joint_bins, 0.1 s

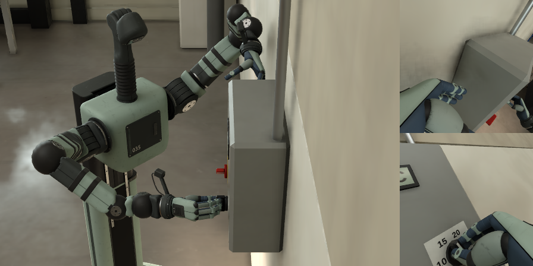R joints 137 44 21 107 -40 23 5, 614 -150 1260, 42 91 -2, 87 -39 29, 7, tips 13 30 104, 15 49 105, 4 49 106, -10 47 103. L joints 152 46 85 90 66 -35 23, 453 113 1434, 3 -89 -46, -93 -19 30, 81, tips 13 10 103, 18 -89 104, 3 -89 105, -11 -90 102. Torso joints 772. Camera 1573 -1108 2381, -61 57 -56, 69 72 -1

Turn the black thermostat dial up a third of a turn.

130 130 131 131 140 129 153 0 128 128 128 128 128 128 128 128 128 128 128 128 128 128 128 128 128 128 128 255 128 128 128 128 128 128 128 128 128 128 128 128 128
